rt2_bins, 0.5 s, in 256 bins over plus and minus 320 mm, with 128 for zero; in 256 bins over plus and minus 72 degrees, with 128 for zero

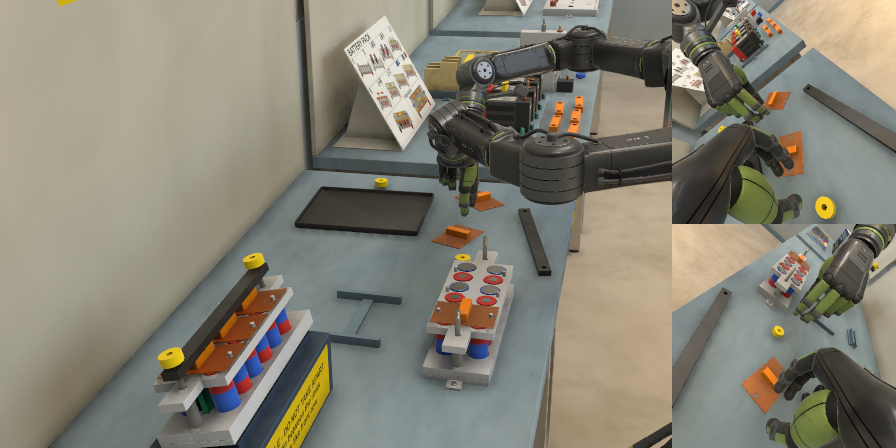R 461 -218 101, 0 0 -100, 20 98 0, 28, tips 15 26 125, 24 68 126, 6 68 125, -10 40 66, -22 39 60. L 469 -29 121, 0 0 -100, 12 99 0, 28, tips 15 -26 124, 24 -68 125, 6 -68 125, -10 -40 67, -21 -39 59. Base. Camera 460 1640 822, 14 -90 -40, -99 -14 -4

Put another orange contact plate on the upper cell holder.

0 122 89 122 129 128 176 182 128 128 128 128 128 128 128 128 128 128 128 128 128 128 128 133 87 109 128 128 91 182 128 128 128 128 128 128 128 128 128 128 128 128 128 128 128 128 128 128
